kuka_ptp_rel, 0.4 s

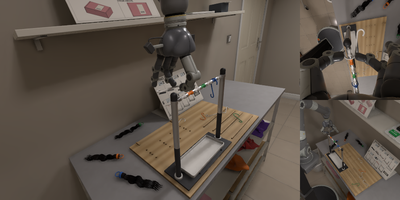R joints -30 14 -19 120 -9 54 25, 487 99 406, 1 -1 -100, 86 -52 1, 27, tips 0 -27 158, 30 100 174, 0 23 159, -30 103 173. Torso joints 990. Base. Camera 314 541 588, 49 -76 -42, -86 -49 -12

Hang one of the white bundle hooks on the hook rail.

PTP_REL {A1 -0.15, A2 0.64, A3 0.30, A4 1.18, A5 1.06, A6 -2.56, A7 1.31}
GRIP(11.9)
